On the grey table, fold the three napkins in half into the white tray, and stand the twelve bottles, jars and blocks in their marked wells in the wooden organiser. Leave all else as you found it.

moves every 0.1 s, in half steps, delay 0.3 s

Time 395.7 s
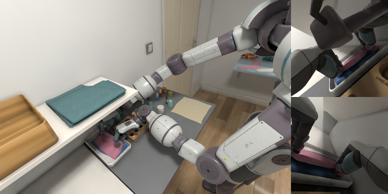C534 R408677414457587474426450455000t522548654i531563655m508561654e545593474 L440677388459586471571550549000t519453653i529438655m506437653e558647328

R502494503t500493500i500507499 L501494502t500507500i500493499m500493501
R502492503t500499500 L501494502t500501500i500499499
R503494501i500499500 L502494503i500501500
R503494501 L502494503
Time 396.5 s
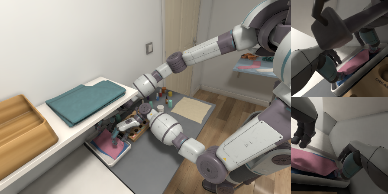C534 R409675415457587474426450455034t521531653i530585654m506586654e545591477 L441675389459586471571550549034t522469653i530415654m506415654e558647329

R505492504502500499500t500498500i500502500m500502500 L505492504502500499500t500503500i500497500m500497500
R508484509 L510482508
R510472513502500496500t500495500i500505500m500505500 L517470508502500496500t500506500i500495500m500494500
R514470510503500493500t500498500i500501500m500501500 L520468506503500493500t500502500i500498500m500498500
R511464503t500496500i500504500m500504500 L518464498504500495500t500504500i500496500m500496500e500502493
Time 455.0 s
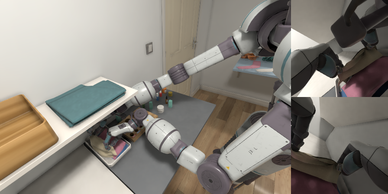C534 R398669402450581469431441458000t521550652i525571654m506568654e545604459 L432669375451581467567559545000t520450652i531435656m506434652e556646320

R514516519503498493500 L514516519504498495500
R514514519503500493500 L514516519501500494500
R515516521 L517514520501500494500
R516512518502500496500 L516512518502500496500
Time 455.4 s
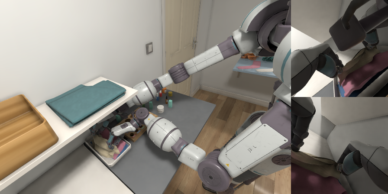C534 R401673406452583470430444456000t521550652i525570654m506567654e546604463 L435673379454583469568556547000t520450652i531435656m506434652e558647323

R515510517502500496500 L515510517502500496500
R509504515502500496500 L510506513502500496500
R508506509 L506506510
L503504505502500499500
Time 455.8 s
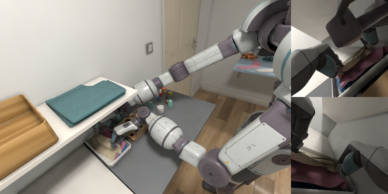C534 R405676410455585472428447455000t521550652i525570654m506567654e548603468 L438676383457585470570553548000t520449652i531435656m506434652e559648326

hold
R500500500
hold
hold
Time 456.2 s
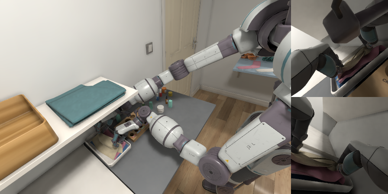C534 R406677412456586473427448455000t521550652i525570654m506567654e548602470 L440677385458586471571551549000t520449652i531435656m506434652e560648327

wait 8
R501498502t504529487i504477490m501491495 L501498502t506470486i497525489m500506497
R502496503t502510496i504492496m500503499 L503496501t503490495i498506497m500495500
R502494503t500487501i503510500m500515500 L504494502t502513500i499486499m500483502
R502494503t499479502i503516500m500516500 L502494503t502522501i499479500m500482501
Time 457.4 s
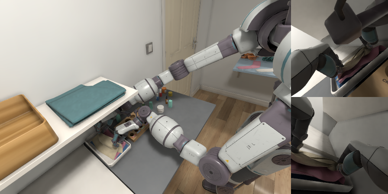C534 R406677412456586473427448455000t521550652i525571654m506567654e548602470 L440677385458586471571551549000t520449652i531435656m506434652e560648327

R502494503t499475502i503519501m500516501 L502494503t502525502i499477499m500484501
R502496503t500487501i502509501m500508501 L502494503t500513501i500488499m500492500
R503496501t500496500m500503500 L502496503t500503501i500497500m500497501
R503494501t500501500 L502496503e495498496
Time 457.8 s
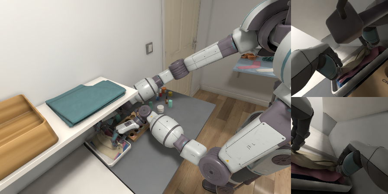C534 R407676413456586473427448455026t521536653i529582654m506583654e548601472 L440676385458586471571551549026t521464652i530419655m506417654e560648328

R502492503 L502494503t500499500i500501500
R502494503 L502494503m500501500
R502496503 L504496502
R502496503 L504496502
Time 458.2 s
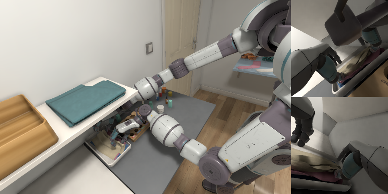C534 R407675413456586473427448455039t521528653i530588655m506588654e549600473 L441675386458586471571551549039t521472654i530412655m506412655e559648327

hold
hold
R500500500 L500500500
R500500500
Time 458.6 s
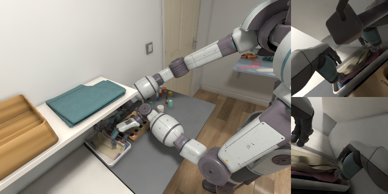C534 R407674414456586473427448455039t521529653i530588655m506588654e549600474 L441674386458586471571551549038t521471653i530413654m506413655e560648328

R501498502t500498500i500501500m500501500 L500498500t500502500i500498500m500498500
R505492504502500499500t500497500i500502500m500502500 L505492504502500499500t500503500i500497500m500497500
R508484509502500496500t500498500m500501500 L508486509502500496500t500502500i500498500m500498500
R513474513504500495500t500496500i499504500m500504500 L513474513502500496500t500504500i500496500m500496500
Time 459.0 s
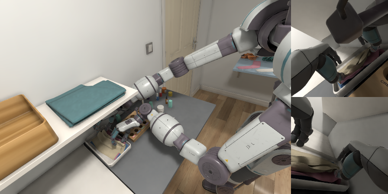C534 R408673414456586473427448455039t521528653i530588655m506588654e549599475 L441673387458586471571551549039t521472653i530413654m506412655e560648328

R516470514505500492500t500499500i499501500m500501500 L518470510503500493500t500501500i500498500m500498500
R514470508505500492500t500496500i500504500m500504500 L518468503503498493500t500504500i500496500m500496500
R511466498503500493500t500495500i500505500m500505500 L515466493504498495500t500505500i500495500m500495500
R509470492503498493500 L513468487504498495500i500496500
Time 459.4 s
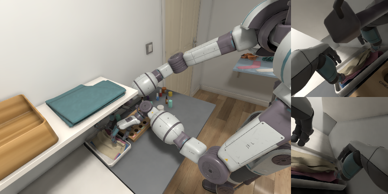C534 R410669416459588475426452454046t521525653i530591655m506591654e547590482 L444669389460588473572548550047t521475653i530408654m506408655e560648329

R507468489503498493500 L515470482504498495500
R507468484503498493500 L514468477502498496500
R506470480503498493500 L515470472501500494500e502502477
R505478481 L512478474501500494500e501500478
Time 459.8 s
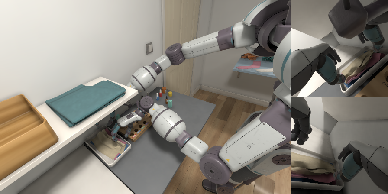C534 R412662415462590477424456452055t521520653i530596655m506596654e543577486 L447662387464590475573544552056t521480653i530404654m506404655e562648328

R502484485 L506486480e499500484
R500494493 L504494491
R499498498502500499500
hold
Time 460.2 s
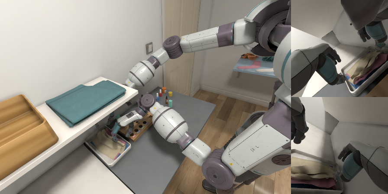C534 R414657411465591478423459451056t521520653i530596655m506596654e540567485 L450657381466591476574541553056t521480653i530404654m506403655e562649324

hold
R493510493501500497500t500502500i500497500m500498500 L490508499504500495500t500498500i500501500m500502500
R482520485502502496500t501506500i500496500m500499500 L478518499506500491500t501495500i500502500
R470532478504504495500t501518498i500489498m500495499 L463528497510502486500t501483498i500510499m500505499
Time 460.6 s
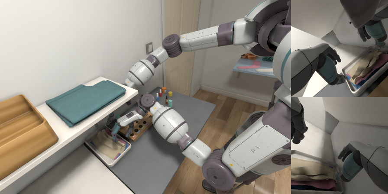C534 R413657411465591478423459451056t521520653i530596655m506596654e539565485 L450657381467591476574541553056t521480653i530404654m506403655e562649324

R466542476503504493500t500502500i500497500m500497500 L457540499513504483500t500498500i500502500m500503500
R466546479503506493500t500501500i500497500m500495500 L455544500513504480500t500499500i500503500m500505500e468484506
R467542485505506492500t500500501i500497501m500496501 L455542504513502480500t499500501i500503501m500505500e451476493
R469540491508504490500t500502500i500495500m500496500 L453540508515502482500t500498500m500505500e443470491
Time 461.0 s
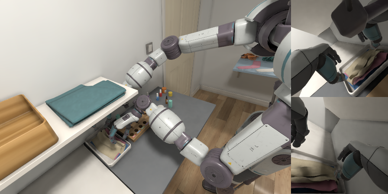C534 R408663407469593480421463452038t522531652i530588654m506592654e534568475 L444663381475595483578530554040t522469652i530410654m506408654e559647326

R472544494509504488500t500503500i500496500m500495500 L457546510515500482500t500497500i500505500m500505500e442468489
R479546497509504488500t500503499i500496499m500498499e483526423 L466548507515500482500m500501500e447470483
R483544499508502490500t501513498i500491498m500496499e491534433 L478548502511500484500t501488498i500508498m500503499e461476482
R493540500506502494500t500499500i501500500m500499500e498534447 L491540501508500490500t500501500i500501500m500501500e481490488
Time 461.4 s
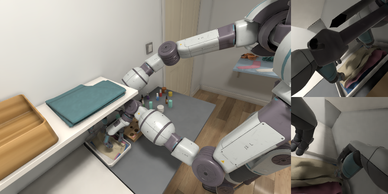C534 R402673405475596485417471453035t522530653i530584655m506587654e529572458 L435673383489599492582513555036t521470653i530414655m506414654e548642325

R499528498t500499500i500500501 L497526499t500502500m500500501
R499510503t499495501i500504501m500499501 L500510500502500499500t500491498i500506499m500504499
R503504501500500500500 Lt500501501i500500501m500501500
Rt499498501 Lt500498500i500502500m500502500
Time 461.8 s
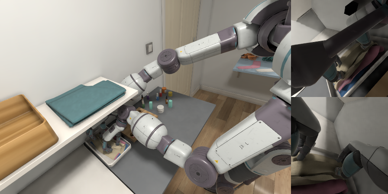C534 R400681405480597489415477453028t522534652i530581654m506585654e528579447 L432681384497600498583504556031t522467653i530417654m506415654e543639323

Lt501493499i500506499m500504500
Lt500503501i500498500m500499500
Lm500498500
Lt499507501
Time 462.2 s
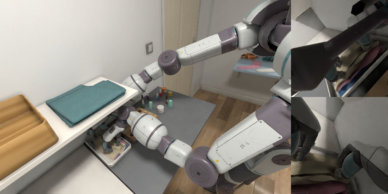C534 R401681405480597489415477453030t521533653i530583655m506583655e528579447 L432681384497600498583503556022t522462652i530421654m506418654e543639323

hold
hold
hold
R500502500t500501500i500499500m500499500 L498502501t500499500
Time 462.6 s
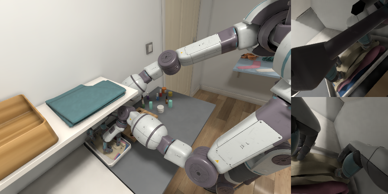C534 R401681405480597489415477453030t521532653i530583655m506583655e528579447 L433681384497600498583503556030t521467653i530417655m506416654e543639323

R500504500t501507499i500496499m500497499 L498504501t500494499i500504499m500502500
R500506500t500502500i500499500m500498500 L500506500t500499500i500501500m500501500
R499506498t500502500i500499500m500499500 Lt500498500i500503500m500504500
Rt501514497i500491498m500495499 L500502500t501488497i500507498m500504499
R500502500t499500500i500499500m500499500 Lt500501500i500501500m500501500
Rt500503500i500498500m500498500 Lt500501500i500500501m500501500
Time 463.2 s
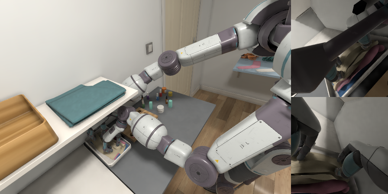C534 R401682405480597489415477453025t522536653i530581654m506581654e528580446 L432682384497600498583503556026t522464653i530419654m506418654e543639323

Rt501509498i500494499m500496499 Lt501491498i500506499m500504499
Rt500499501i500499501m500498500 Lt503475492i500517494m500509497
Rt499500501i500498501m500496500 Lt504467486i500522491m500512495
Rt499498502i500499501m500497501 Lt503476489m500510496
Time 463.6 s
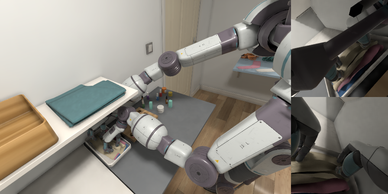C534 R400682405480597489415477453016t522542652i530577654m506579654e529581446 L432683384497600498583503556020t522462652i530422654m506421654e543639323

Rt500502501i500495500m500496501 Lt502478490i499516493m500506498
Rt500503500i500495500m500496500 Li498517493
Rt500505500i500495500m500495500 Lt503478490i498518493m501505499
Ri500495500m500495500 Lt504477490i499519493
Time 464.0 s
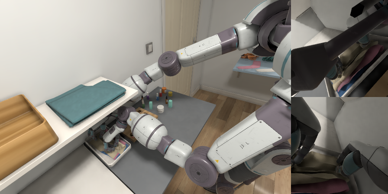C534 R400682405480597489415477453009t522544653i530573655m506574654e529581446 L432682384497600498583503556000t523447648i531430652m506432650e543639323

Rt499504500i500495500m500495500 Li500520492m500506498
Rt499505500i500494500m500494500 Lt504476488i500521491m500506498
Ri500494499m500494500 Lt504475488i499521491m500507498
Rt500506500m500495500
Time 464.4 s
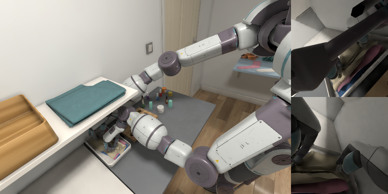C534 R400682405480597489415477453000t522549653i530567655m506568655e529581446 L432682384497600498583503556000t522446649i530430653m506433651e543639323

Rt502517494i499488495m500495497 Lt504474488i497519492m501507498
Rt504532486i498478490m501491494
Rt506541479i498472486m501488492 Lt505473487i498520491m501508497
Rm501489494 Lt506472487i499521491m500509496
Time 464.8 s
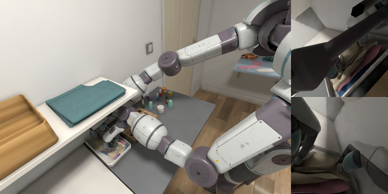C534 R400682405480597489415477453000t521550655i530564655m506562655e529581446 L432682384497600498583503556000t521446649i532434653m506434652e543639323

Rt506538481i496473487
Lm500509496
Lt506476488m501508497
hold
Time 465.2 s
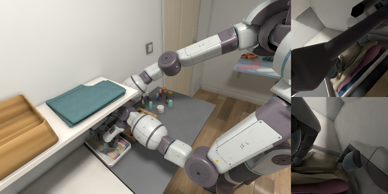C534 R400682405480597489415477453000t520554653i531563655m507561653e529581446 L432682384497600498583503556000t520442649i533437653m506436651e543639323

hold
Li494517492m500509496
Rm499489494
hold
Lt506476488i496519491m501510496
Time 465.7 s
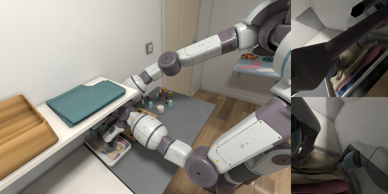C534 R400682405480597489415477453000t521554653i531563655m508561654e529581446 L432682384497600498583503556000t520440649i534438653m506435653e543639323

hold
Li497520490m501510495
Lt508475487i499522489
hold
